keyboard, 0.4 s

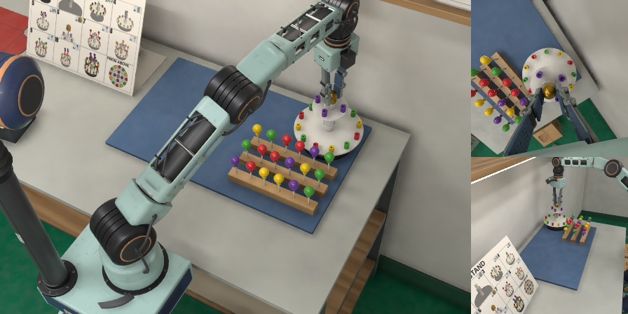R 178 1224 1159, 0 100 0, 78 0 63, 28. Base. Camera 1421, -4 78 62, 100 6 0

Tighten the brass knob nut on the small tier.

> w1 e46 x12
